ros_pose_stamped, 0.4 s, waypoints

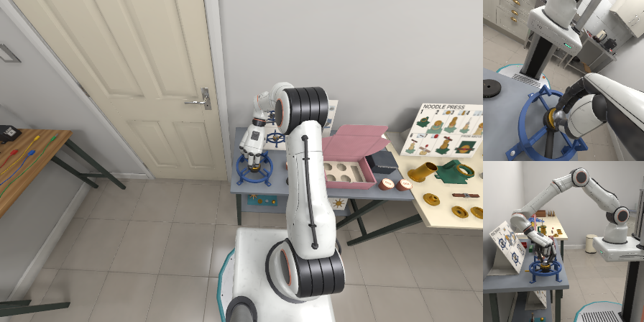R 536 111 100, -5 1 -100, -96 28 5, 20, tips 22 43 176, 34 82 178, 9 86 178, -14 59 80, -31 60 72. Base. Camera 15 160 829, 58 3 -81, 5 -100 0
pose: {position: {x: 0.5355, y: 0.1112, z: 0.1001}, orientation: {x: 0.598, y: -0.801, z: -0.016, w: 0.017}}
gripper: {position: 0.0199}
thumb: {thumb_x: 0.0219, thumb_y: 0.0427, thumb_z: 0.1765}
index: {index_x: 0.0340, index_y: 0.0819, index_z: 0.1776}
middle: {middle_x: 0.0089, middle_y: 0.0859, middle_z: 0.1784}
ring: {ring_x: -0.0142, ring_y: 0.0594, ring_z: 0.0797}
little: {little_x: -0.0312, little_y: 0.0598, little_z: 0.0722}
base: {forward: 0.0000, left: 0.0000, turn_left: 0.000}

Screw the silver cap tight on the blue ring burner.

pose: {position: {x: 0.5368, y: 0.1133, z: 0.1029}, orientation: {x: 0.825, y: -0.564, z: -0.009, w: 0.022}}
gripper: {position: 0.0316}
thumb: {thumb_x: 0.0214, thumb_y: 0.0375, thumb_z: 0.1765}
index: {index_x: 0.0339, index_y: 0.0905, index_z: 0.1775}
middle: {middle_x: 0.0089, middle_y: 0.0928, middle_z: 0.1783}
ring: {ring_x: -0.0141, ring_y: 0.0583, ring_z: 0.0827}
little: {little_x: -0.0302, little_y: 0.0578, little_z: 0.0772}
base: {forward: 0.0001, left: -0.0002, turn_left: -0.001}
